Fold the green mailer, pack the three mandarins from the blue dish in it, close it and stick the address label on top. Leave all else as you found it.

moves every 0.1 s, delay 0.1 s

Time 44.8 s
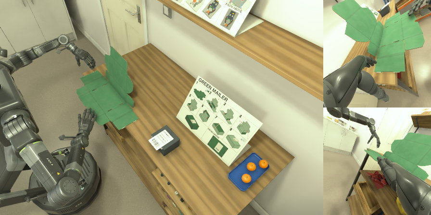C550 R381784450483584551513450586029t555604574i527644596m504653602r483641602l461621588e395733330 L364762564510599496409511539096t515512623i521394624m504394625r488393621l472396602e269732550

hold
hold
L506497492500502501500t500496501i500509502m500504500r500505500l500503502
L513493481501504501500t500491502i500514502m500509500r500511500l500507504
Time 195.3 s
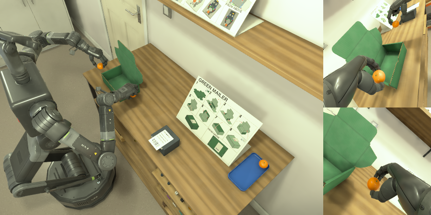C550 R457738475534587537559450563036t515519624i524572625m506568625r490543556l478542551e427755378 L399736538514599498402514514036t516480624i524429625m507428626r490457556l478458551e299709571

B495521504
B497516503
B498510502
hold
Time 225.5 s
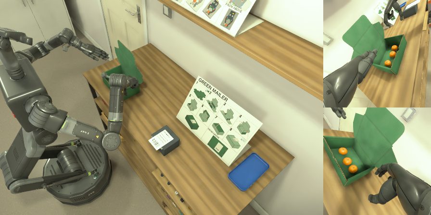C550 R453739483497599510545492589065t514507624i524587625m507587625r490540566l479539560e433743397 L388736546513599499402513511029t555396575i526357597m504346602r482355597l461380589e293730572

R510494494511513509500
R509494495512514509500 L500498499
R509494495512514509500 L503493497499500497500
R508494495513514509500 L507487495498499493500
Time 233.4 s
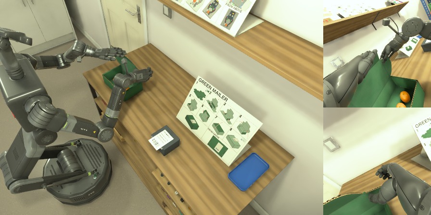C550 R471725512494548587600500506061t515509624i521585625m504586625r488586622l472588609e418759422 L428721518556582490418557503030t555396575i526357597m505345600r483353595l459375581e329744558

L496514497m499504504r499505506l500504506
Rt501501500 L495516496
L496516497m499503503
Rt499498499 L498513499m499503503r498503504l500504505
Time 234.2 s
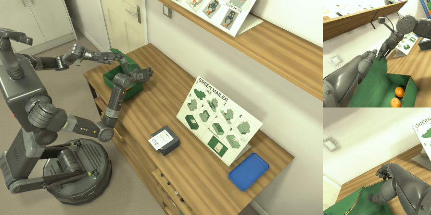C550 R471725512494548587600500506062t516508624i521585625m504586625r488586622l472588609e418759422 L425726516555583489417556502028t555396575i526357597m504348604r482357601l460379588e326747556

hold
R500499500 L501505497499496501500r500497497l499500501
R501499502500498500500 L504510493499491501500r501497497l499500500
R502499504500496500500 L504514491499490501500l499500500
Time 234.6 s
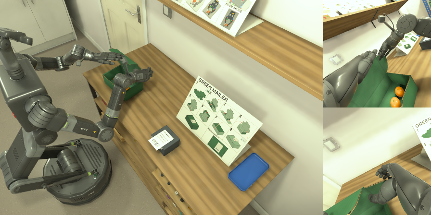C550 R471725512494548587600500507062t515508624i521585625m504586625r488586622l472588609e418758422 L426727515556583492417556497029t555396575i526357597m505347602r482356598l460378586e328749554

R504500504500495500500 L503516492499492501500
R505500505500494500500 L500517495499495501500
R505499506500494500500 L497517497l500498498
R504499506500495499500 L494518500l500498497
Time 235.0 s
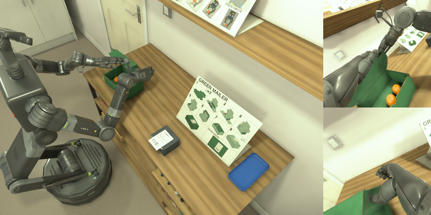C550 R473725514487548587599500514062t515508624i521585625m504586625r488586622l472588609e420757422 L427732513556583497418556490029t555396575i526357597m505347602r482355598l460379588e328753550

R503500505500496499500 L492518503
R502499503500497500500 L494518505l499504504
L498519506l498501500
L501517506l497501499
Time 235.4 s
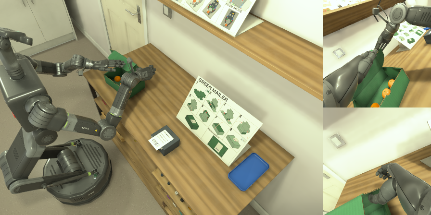C550 R474725516483549586598500519063t515507624i521585625m504586625r488586622l472588609e422755422 L425739514556583497418556491029t555396575i526357597m505347602r482355597l462378586e321757549

Rt500502500 L501515505l497500498
L501510503l497501499
Ll497501499
L500504501l497501498
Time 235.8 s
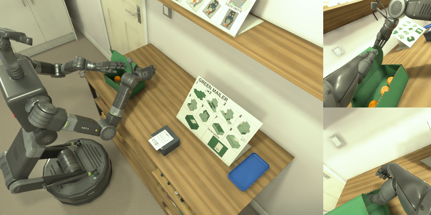C550 R474725516483549586598500519062t515508624i521585625m504586625r488586622l472588609e422755422 L425743516556583497418556491029t555396575i526357597m505347602r483354596l461377585e319758549

Lr499502502l497500497
Rt500499500 Ll497502499
Lr499502503l498502500
Lr499503503l499500499
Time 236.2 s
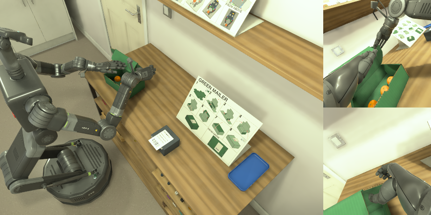C550 R474725516483549586598500519062t515508624i521585625m504586625r488586622l472588609e422755422 L425743516556583497417556491029t555396575i526357597m505347602r482353595l459377582e319758549

Lr499503504
Lr499502503l499500500
Lr499504504l500500501
hold
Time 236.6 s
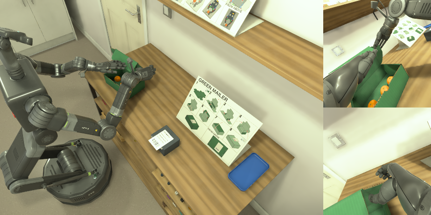C550 R474725516483549586598500519062t515508624i521585625m504586625r488586622l472588609e422755422 L425744516556583496417556491029t555396575i526357597m505347602r482353596l458376581e319758549

Lr500507507l501501502
Lr500507507l501501503
Lr499502501l502501503
Lr498500498l501502503
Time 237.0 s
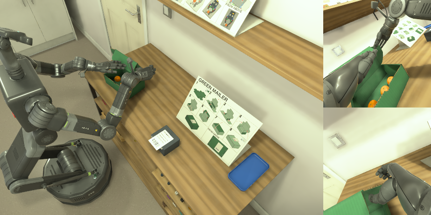C550 R474725516483549586598500519062t515508624i521585625m504586625r488586622l472588609e422755422 L425743516556582496418556491029t555396575i526357597m505347602r483359603l459377583e319758549

Lr498498496l501500501
L499494499499498501500r498499496
L499482498499495501500r498499496
L499473499499494501500r498500497
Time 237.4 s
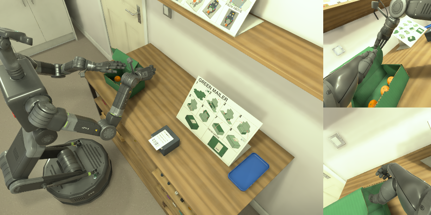C550 R474726516483549586598500519062t515508624i521585625m504586625r488586622l472588609e422755422 L425741516556583498418556488029t555396575i526357597m505347602r483356598l460377585e322758548

R499499499 L499470501500496501500r498499498
L491467505r499499499
L480464510r501499501l499501501
L468470518
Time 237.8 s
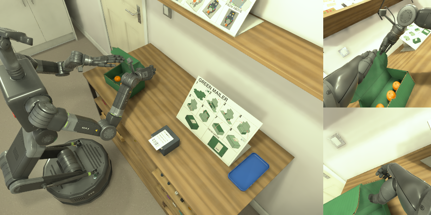C550 R474726516483549586598500519062t515508624i521585625m504586625r488586622l472588609e422755422 L423730517556583500418555485029t555396575i526357597m505347602r481355596l461377585e327754549

L460483526
L456495532
L455499536
L456501536
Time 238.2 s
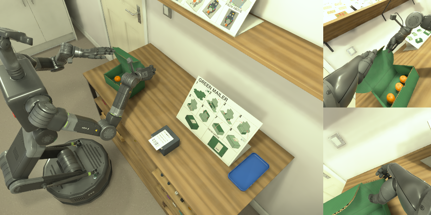C550 R474726516483549586598500519062t515508624i521585625m504586625r488586622l472588609e422755422 L408724528556583500418555485029t555396575i526357597m505347602r482355597l460377585e316750558

L457502535499500500500
L461502532498499500500
L466503529496498500500
L475504524493496499500
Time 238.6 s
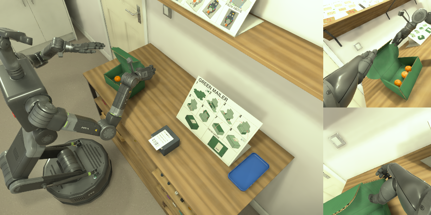C550 R474725516483549586598500519062t515508624i521585625m504586625r488586622l472588609e422755422 L391725542556583499418555483029t555396575i526357597m505347602r482355597l460377585e287745563

L484505519489494498500
L492506514486492498500
L498506511484491498500
L502506510483491497500
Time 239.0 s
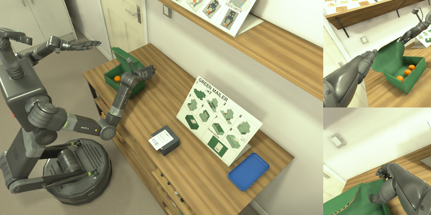C550 R474726516483549586598500519062t515508624i521585625m504586625r488586622l472588609e422755422 L385728550559580489423552464029t555396575i526357597m505347602r482355597l460377585e272744558

L503505510483491497500
L503504510483490497500
L502503511483490497500
L503502512482491497500
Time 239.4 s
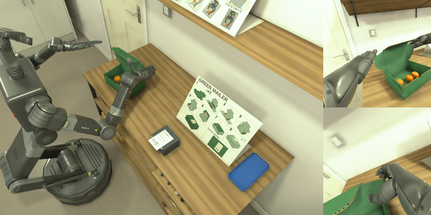C550 R474726516483549586598500519062t515508624i521585625m504586625r488586622l472588609e422755422 L386729554564574479430546445029t555396575i526357597m505347602r482355597l460377585e273750555

L503501512482491497500
L504500513483490497500
L504499514483490497500
L504499515483491497500
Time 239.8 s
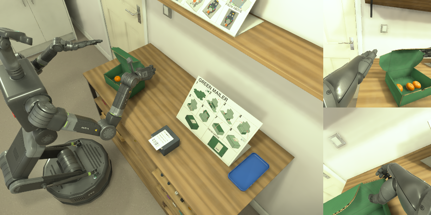C550 R474726516483549586598500519062t515508624i521585625m504586625r488586622l472588609e422755422 L388730559571564471440532426029t555396575i526357597m505347602r482355597l460377585e276755551

L504498517483491497500
L504498518483490497500
L504497518483490496500
L504498515485489497500
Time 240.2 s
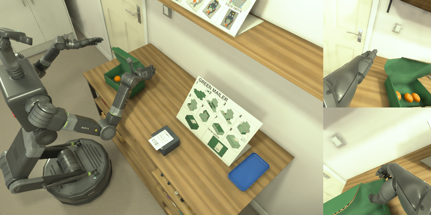C550 R474726516483549586598500519062t515508624i521585625m504586625r488586622l472588609e422755422 L390729567579551465454512412029t555396575i526357597m505347602r482355597l460377585e283760548

L504498513488487497500
L504499509492485498500
L504500505495484498500
L505500501498482499500
